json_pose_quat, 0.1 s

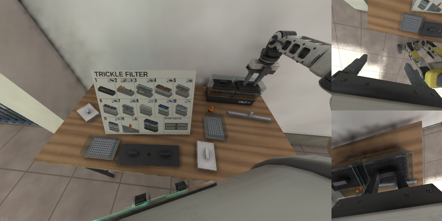R 467 -588 130, 0 0 -100, -38 -92 0, 39. L 260 391 302, 0 0 -100, -40 -91 0, 104. Base. Head -15 52. Camera 113 -19 512, 59 -16 -79, -26 -97 0
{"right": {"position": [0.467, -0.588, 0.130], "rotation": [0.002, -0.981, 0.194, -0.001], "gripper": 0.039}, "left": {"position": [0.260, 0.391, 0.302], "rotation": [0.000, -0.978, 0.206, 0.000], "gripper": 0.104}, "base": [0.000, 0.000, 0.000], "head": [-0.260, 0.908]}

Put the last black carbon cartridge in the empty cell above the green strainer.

{"right": {"position": [0.467, -0.588, 0.126], "gripper": 0.029}}
